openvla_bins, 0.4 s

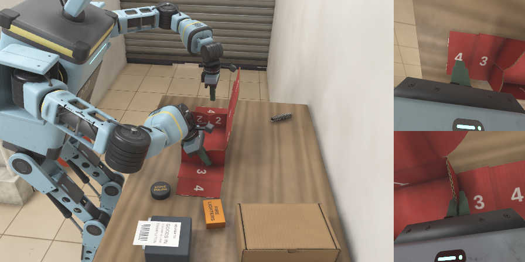R 40 106 1203, 50 74 45, -12 57 -81, 3. L 69 -144 1463, 4 82 58, -19 57 -80, 0. Base. Camera 799, 1 -82 -58

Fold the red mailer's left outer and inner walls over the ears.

128 128 128 128 128 129 1 129 134 181 135 134 149 1 128 128 128
